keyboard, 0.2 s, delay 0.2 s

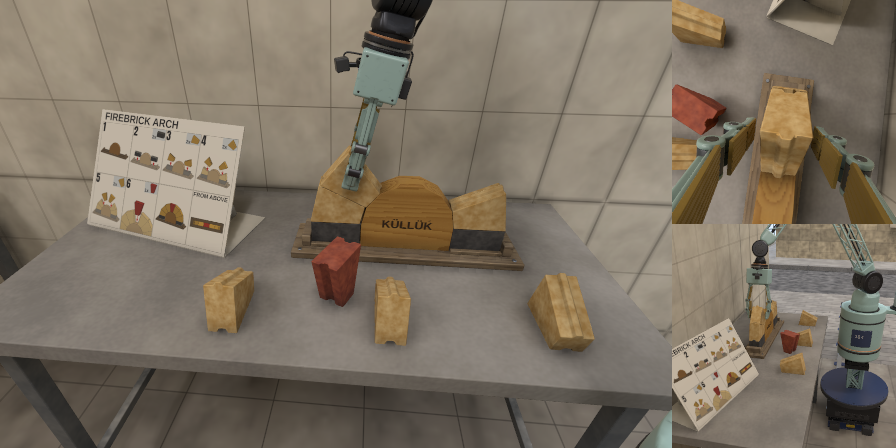R 38 316 725, -22 98 2, 9 0 100, 83. Camera 514, 0 53 85, 100 0 0

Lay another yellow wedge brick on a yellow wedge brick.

> d8 r6 e2 l1 z2
